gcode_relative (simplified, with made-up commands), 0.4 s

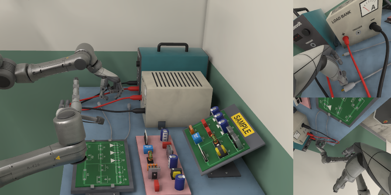R 516 19 225, 6 88 47, -26 47 -84, 104, tips 9 -10 133, 25 112 135, 7 113 135, -11 113 131. L 647 395 35, 2 -12 -99, -98 -21 0, 13, tips 16 -30 123, 18 -71 124, 7 -47 80, -11 -44 71. Base. Camera 604 -1140 723, 12 91 -40, 99 -11 4

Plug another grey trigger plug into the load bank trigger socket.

T1 G91 G1 X0.3 Y0.1 Z-0.2
T2 G91 G1 X52.8 Y-5.5 Z0.4 A-6.1 B-1.0 C1.6 S12.7
